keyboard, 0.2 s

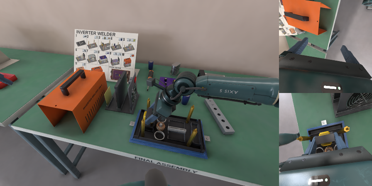R 40 417 344, -48 87 11, 22 0 97, 54. L -377 230 234, 6 90 42, -26 42 -87, 110. Base. Head 6 41. Camera 1297, 0 65 76, 100 0 0

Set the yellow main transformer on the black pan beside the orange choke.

R> f2 x10
